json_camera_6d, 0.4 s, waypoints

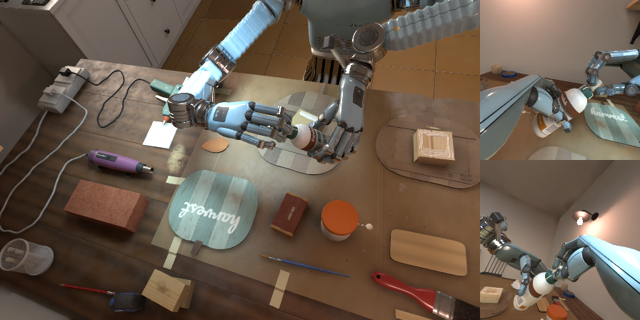R 91 -72 637, 86 31 40, 41 4 -91, 7, tips 17 74 126, 25 97 126, 7 99 127, -11 93 122, -28 96 106. L 174 -47 687, -59 41 70, -3 -87 49, 56, tips 16 -51 129, 24 -123 128, 6 -124 127, -11 -124 122, -27 -121 106. Camera 774, -16 -48 -86
{"right": {"position": [0.091, -0.072, 0.637], "rotation": [0.299, -0.950, 0.087, 0.408, 0.045, -0.912], "gripper": 0.007, "thumb": [0.017, 0.074, 0.126], "index": [0.025, 0.097, 0.126], "middle": [0.007, 0.099, 0.127], "ring": [-0.011, 0.093, 0.122], "little": [-0.028, 0.096, 0.106]}, "left": {"position": [0.174, -0.047, 0.687], "rotation": [-0.810, -0.268, -0.522, -0.029, -0.870, 0.492], "gripper": 0.056, "thumb": [0.016, -0.051, 0.129], "index": [0.024, -0.123, 0.128], "middle": [0.006, -0.124, 0.127], "ring": [-0.011, -0.124, 0.122], "little": [-0.027, -0.121, 0.106]}}

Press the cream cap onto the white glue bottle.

{"right": {"position": [0.088, -0.073, 0.635], "rotation": [0.299, -0.950, 0.087, 0.407, 0.044, -0.912], "gripper": 0.000, "thumb": [0.018, 0.083, 0.123], "index": [0.024, 0.090, 0.125], "middle": [0.006, 0.093, 0.124], "ring": [-0.011, 0.093, 0.123], "little": [-0.028, 0.096, 0.106]}, "left": {"position": [0.174, -0.047, 0.687], "rotation": [-0.810, -0.269, -0.521, -0.027, -0.870, 0.492], "gripper": 0.042, "thumb": [0.016, -0.061, 0.128], "index": [0.024, -0.114, 0.127], "middle": [0.006, -0.118, 0.126], "ring": [-0.011, -0.121, 0.122], "little": [-0.027, -0.122, 0.106]}}
